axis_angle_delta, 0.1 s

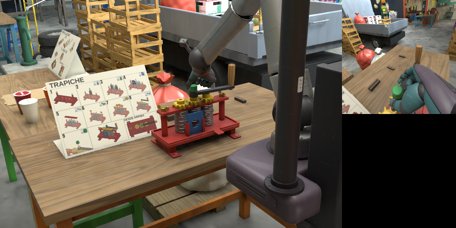R 613 -44 232, 64 13 -76, 23 -97 2, 26, tips 15 18 124, 15 75 125, 6 43 74, -10 41 66, -21 39 60. Base. Camera -626 759 707, 81 -46 -37, -51 -86 -5

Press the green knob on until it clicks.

position: -0.5 1.4 1.5; rotation: -0.56 0.78 0.27 0.1; gripper: 2.6; thumb: 0.0 0.0 0.0; index: 0.0 0.0 0.0; middle: 0.0 0.0 0.0; ring: 0.0 0.0 0.0; little: 0.0 0.0 0.0
base: 0.0 0.0 0.0
